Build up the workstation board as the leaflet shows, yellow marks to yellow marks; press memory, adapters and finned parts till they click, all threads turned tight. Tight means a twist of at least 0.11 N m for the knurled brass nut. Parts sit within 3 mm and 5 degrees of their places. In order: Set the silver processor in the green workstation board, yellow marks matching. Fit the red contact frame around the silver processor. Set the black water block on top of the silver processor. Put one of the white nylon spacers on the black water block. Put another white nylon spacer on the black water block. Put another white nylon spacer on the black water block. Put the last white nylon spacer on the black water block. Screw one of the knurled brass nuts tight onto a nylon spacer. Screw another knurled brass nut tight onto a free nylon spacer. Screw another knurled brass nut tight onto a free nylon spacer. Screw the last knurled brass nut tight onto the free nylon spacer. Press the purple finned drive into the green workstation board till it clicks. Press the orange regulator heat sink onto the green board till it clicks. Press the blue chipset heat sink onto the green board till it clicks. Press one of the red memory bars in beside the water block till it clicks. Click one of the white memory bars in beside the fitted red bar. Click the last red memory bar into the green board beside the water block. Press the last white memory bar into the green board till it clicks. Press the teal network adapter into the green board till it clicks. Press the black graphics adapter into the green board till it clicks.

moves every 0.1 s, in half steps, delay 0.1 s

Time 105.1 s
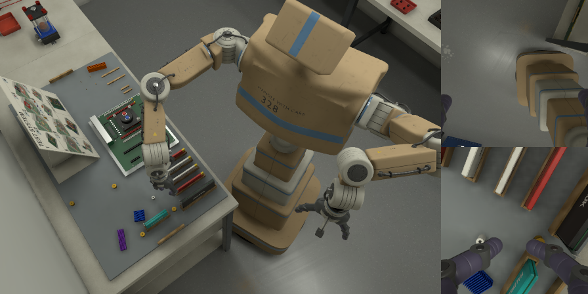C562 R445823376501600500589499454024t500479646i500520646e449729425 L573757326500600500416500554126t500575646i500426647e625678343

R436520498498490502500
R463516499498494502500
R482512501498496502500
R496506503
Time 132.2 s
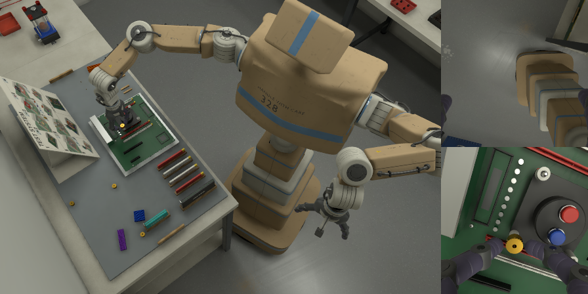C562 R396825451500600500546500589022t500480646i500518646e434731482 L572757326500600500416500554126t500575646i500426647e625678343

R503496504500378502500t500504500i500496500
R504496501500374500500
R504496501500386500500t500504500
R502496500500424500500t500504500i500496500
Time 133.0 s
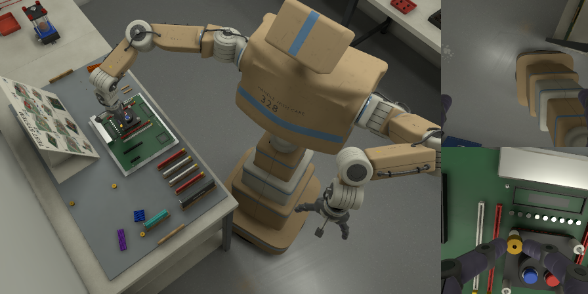C562 R396825451500600500432500573013t500485646i500514646e434729481 L572757326500600500416500554126t500575646i500426647e625678343

Rt500522489i500469483
hold
Rt500521490
hold
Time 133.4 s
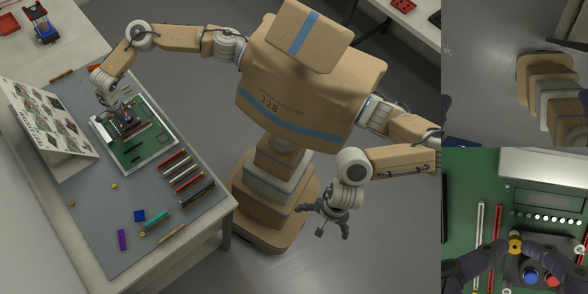C562 R396825451500600500432500573011t500487645i500514645e434729481 L572757326500600500416500554126t500575646i500426647e625678343

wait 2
R504494501500550500500
R504494501500600500500
R502494502500622500500
R502494502500622500500
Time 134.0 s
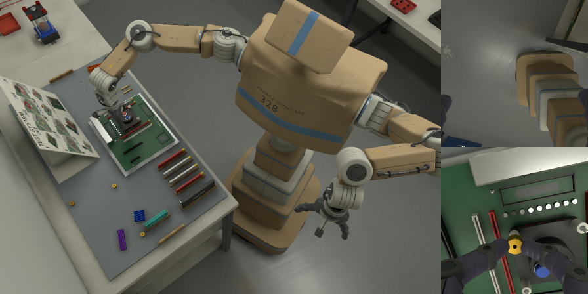C562 R396825451500600500471500596011t500487645i500514645e434730482 L572757326500600500416500554126t500575646i500426647e625678343

R504494501500624500500
R504494501500622500500e499504496
R504494501500624500500
R504494501500622500500
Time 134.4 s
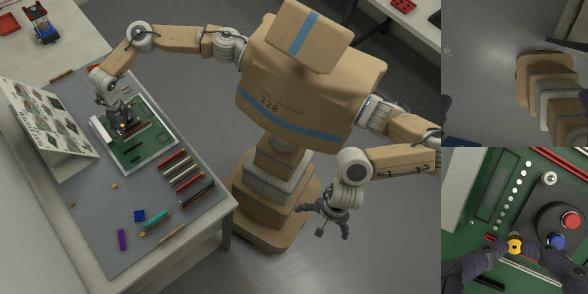C562 R396825451500600500556500583011t500486645i500513645e434731482 L572757326500600500416500554126t500575646i500426647e625678343

R504494501500622500500
R504494501500624500500
R504494501500622500500
R504494501500624500500
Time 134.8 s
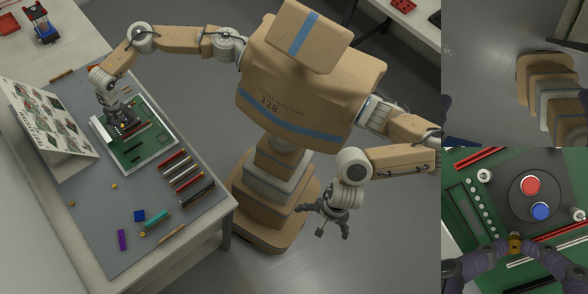C562 R396825451499600500600501508011t500486645i500513645e434733483 L572757326500600500416500554126t500575646i500426647e625678343

R504494501500622500500e499500492
R504494501500622500500
R504494501500626500500
R504494501500622500500
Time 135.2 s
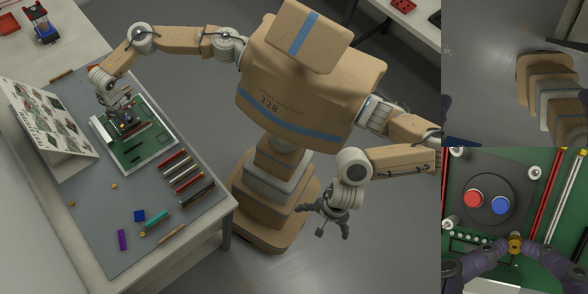C562 R396825451499600500569501427011t500486645i500513645e434734483 L572757326500600500416500554126t500575646i500426647e625678343

R504494501498622500500
R504494501498622500500
R504494501498624498500
R504494501500624498500
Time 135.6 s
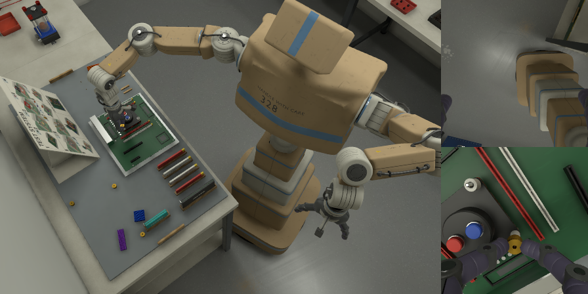C562 R396825451499600500487500401011t500487645i500513646e434736483 L572757326500600500416500554126t500575646i500426647e625678343

R504494501500624500500
R504494501500626500500
R504494501500624500500e501502496
R504494501500624500500
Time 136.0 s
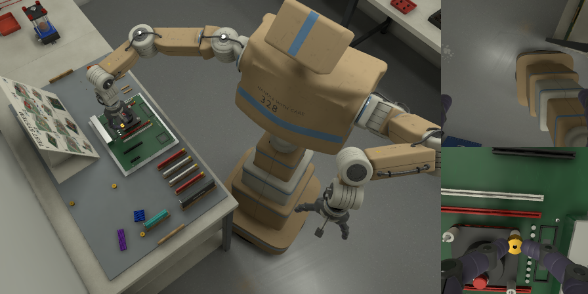C562 R396825451500600500415500448011t500487645i500514646e434737483 L572757326500600500416500554126t500575646i500426647e625678343

R504494501500622500500
R502494502498618500500t500516492i500475488
R504494501500578500500t500506498i500491497
R504494501500526500500t500499500i500501500
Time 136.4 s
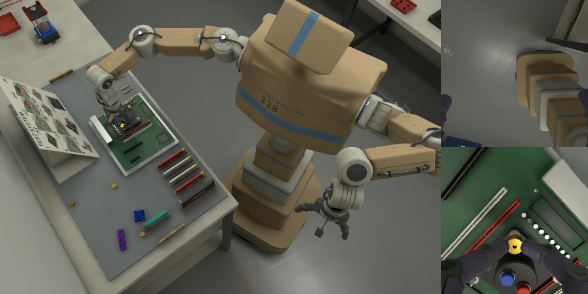C562 R396825451500600499404500528011t500486645i500514646e435738483 L572757326500600500416500554126t500575646i500426647e625678343

R502494502500458500500t500497500i500503500
R502496502500406502500
R504496499500380502500
R504496499500376500500
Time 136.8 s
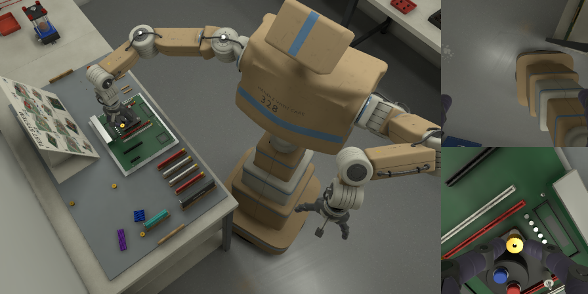C562 R396825451500600500400500490017t500483645i500517646e435738483 L573757326500600500416500554126t500575646i500426647e625678343

R502496500500376500500e498490490
R502498502500378500500t500499500i500501500
R504496501500374500500t500498500
R504496501500376500500
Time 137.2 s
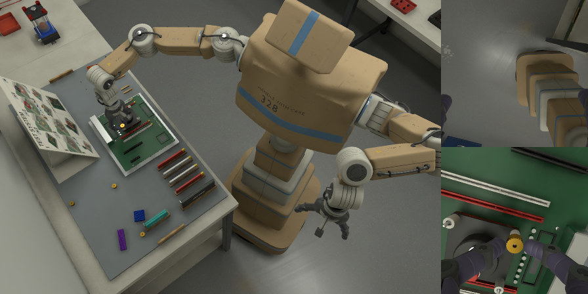C562 R396825451500600500446500416018t500483645i500517646e434736483 L572757326500600500416500554126t500575646i500426647e625678343

R504496501500376502500i500501500
R502496500500376502500
R502498502500376500500
R504496499500374500500t500499501
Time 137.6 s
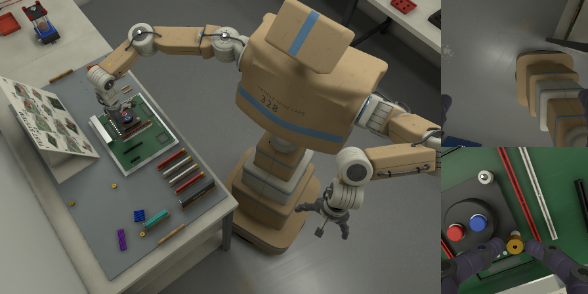C562 R396825451500600500531500405021t500481645i500518646e434735483 L572757326500600500416500554126t500575646i500426647e625678343

R504496499500374502500e499488496
R502496502500378502500
R502496502500376500500
R504496501500376500500
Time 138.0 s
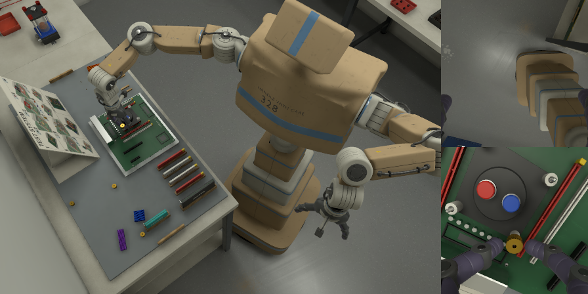C562 R396825451500600500594500466022t500480646i500518646e434734483 L573757326500600500416500554126t500575646i500426647e625678343

R504496501500376500500
R504496501500376502500
R502496500500376502500
R502496502500376502500
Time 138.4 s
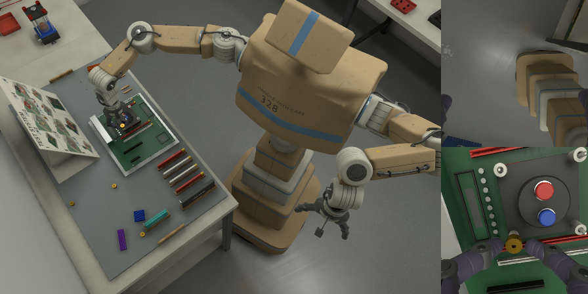C562 R396825451500600500585501552022t500480646i500518646e434733483 L572757326500600500416500554126t500575646i500426647e625678343

R502496502500376500500e496488489
R504496501500374500500
R504496499500378500500
R502496502500374502500t500506500i500496501
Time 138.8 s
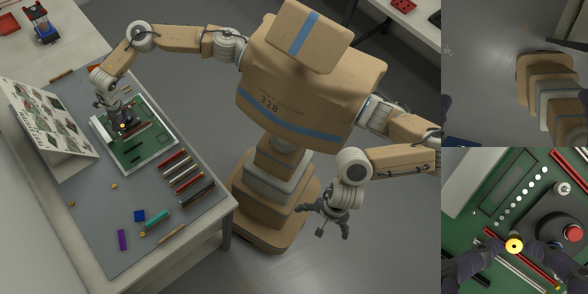C562 R396825451500600500513500599022t500480646i500518646e434730482 L572757326500600500416500554126t500575646i500426647e625678343

R502496502500376502500
R502496502500382500500t500506500i500495500
R504496501500426500500t500503499i500497499
Rt500511495i500485493
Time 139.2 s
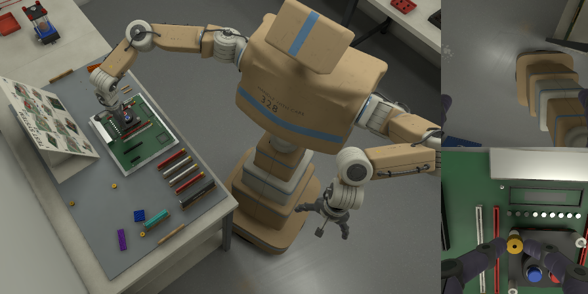C562 R396825451500600500434500576015t500485647i500516647e434729481 L573757326500600500416500554126t500575646i500426647e625678343

R502498502500496500500t500518491i500474487
R502496502t500520490i500471485
Rt500521489i500470483
R504496501500508500500t500522489i500469483
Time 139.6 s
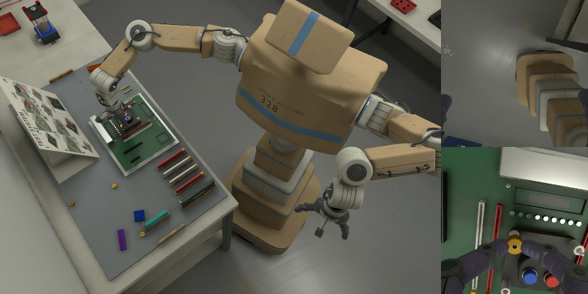C562 R396825451500600500431500572011t500486646i500514646e434729481 L572757326500600500416500554126t500575646i500426647e625678343

R502496502500550500500
R502494502500594500500
R502494502500618500500
R502496502500622502500
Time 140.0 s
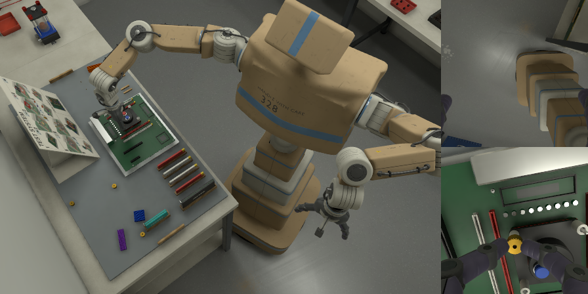C562 R396826451500600500469500595011t500487646i500513646e434730481 L572757326500600500416500554126t500575646i500426647e625678343

R504496501500624502500e497502496
R504494501500624500500
R502494502500622500500
R504496501500622500500
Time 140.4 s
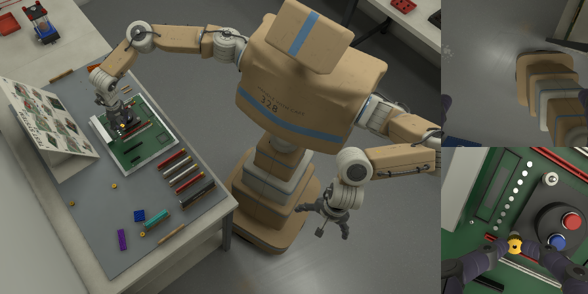C562 R396826451500600500554500584011t500487646i500513646e434731482 L572757326500600500416500554126t500575646i500426647e625678343

R504494501500626500500
R504494501498624500500
R504494501500624500500
R504494501500624500500
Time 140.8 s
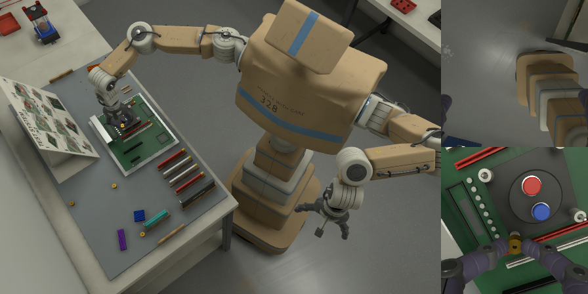C562 R396826451499600500599501510011t500487646i500513646e434733483 L572757326500600500416500554126t500575646i500426647e625678343

R504496501500624500500
R504494501500624500500
R504494501500622500500e501504494
R504496501500624500500
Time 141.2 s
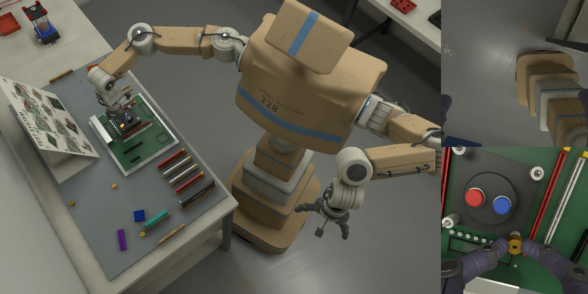C562 R396826451500600500571501430011t500487646i500514646e434735483 L572757326500600500416500554126t500575646i500426647e625678343

R504494501500624500500
R504494501498626500500
R504496501498624500500
R504494501500624500500
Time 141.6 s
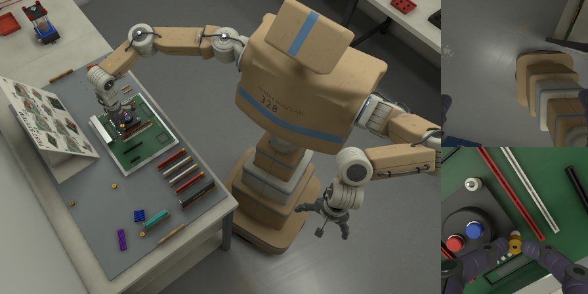C562 R396826451500600500489500401011t500487646i500514646e434736483 L572757326500600500416500554126t500575646i500426647e625678343

R504494501500624500500e496502491
R504494501500624500500
R502494502498622500500
R502496502498624500500
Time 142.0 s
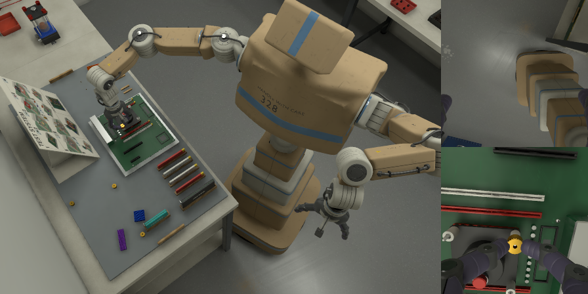C562 R396826451500600500415500447011t500487646i500514646e434737483 L572757326500600500416500554126t500575646i500426647e625678343

R504494501500622500500
R504494501500616500500t500517492i500476488
R502496502500574500500t500506498i500491497
R502494502500524500500t500499500i500501500
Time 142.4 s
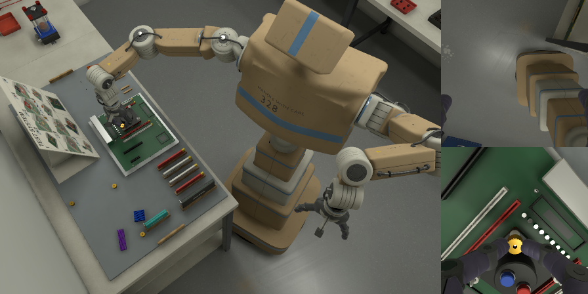C562 R396826451500600500404500526011t500487646i500514646e435738483 L572757326500600500416500554126t500575646i500426647e625678343

R504494501500458500500t500497500i500503500
R504496501500406502500t500497500i500504500
R502496502500380502500e497490494
R502496500500376500500
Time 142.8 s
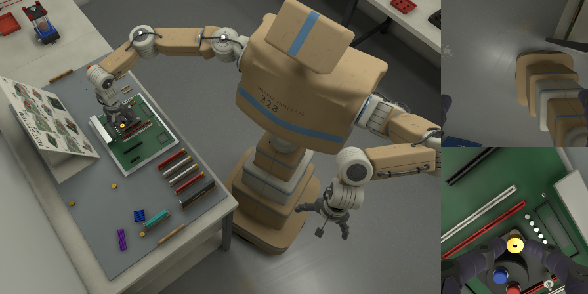C562 R396825451500600500401500489018t500483646i500517646e435738483 L572757326500600500416500554126t500575646i500426647e625678343

R504496499500376500500t500499500
R504498501500378500500t500498500
R504496499500376500500
R502496500500374500500
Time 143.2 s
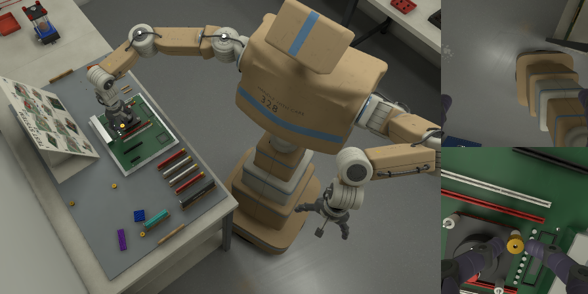C562 R396825451500600500447500415021t500481646i500518646e434737483 L572757326500600500416500554126t500575646i500426647e625678343

R502496502500376502500
R502496502500374502500
R504496501500376500500i500501500e499490492
R504496499500376500500
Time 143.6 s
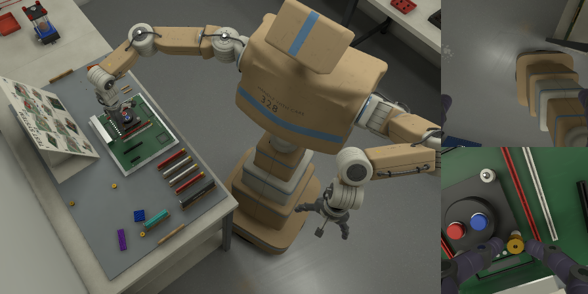C562 R396825451499600500533500406022t500481646i500518646e434736483 L572757326500600500416500554126t500575646i500426647e625678343

R504496499500376500500
R504498501500378502500
R502498502500378502500
R502496502500374502500
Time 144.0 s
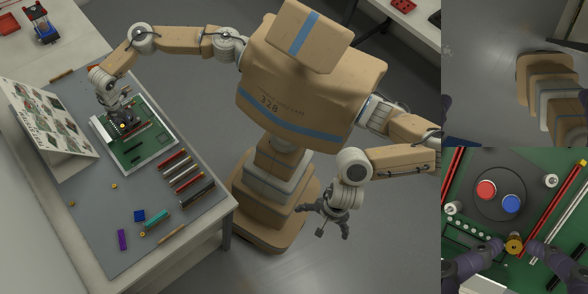C562 R396826451499600500594500467022t500481646i500519647e434734483 L572757326500600500416500554126t500575646i500426647e625678343

R502496502500376500500
R504496501502376500500
R504496499500378502500e497488493
R504496499500376502500
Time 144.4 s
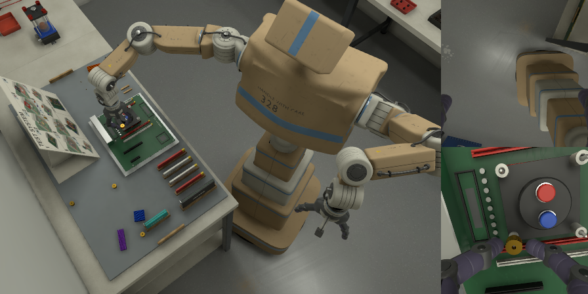C562 R396826451500600500584500554022t500481646i500519647e434733482 L572757326500600500416500554126t500575646i500426647e625678343

R502496502500378500500
R502496502500376500500
R502496502500376500500
R504496501500376500500t500505500i500495500
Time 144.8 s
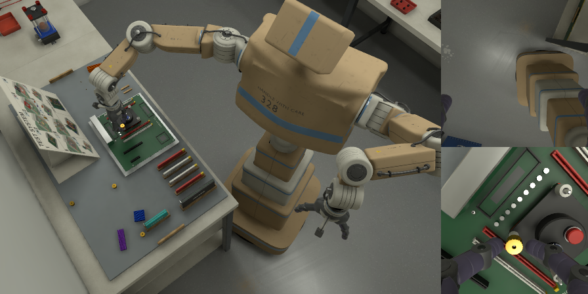C562 R396826451500600500511500599022t500481646i500519647e434731482 L572757326500600500416500554126t500575646i500426647e625678343

R504496501500376500500
R502496502500386502500t500505500i500495500
R502496502500424502500t500501500i500499500
R504496501500472500500t500509496i500487495
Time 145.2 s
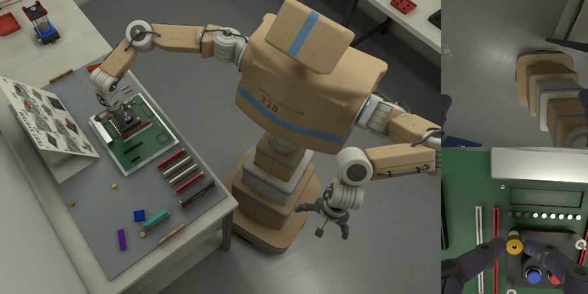C562 R396826451499600500433500575016t500484647i500516647e434730481 L572757326500600500416500554126t500575646i500426647e625678343

Rt500518491i500475487
R502496502t500524487i500467481
Rt500523488
R502494502500508500500t500520491i500473486
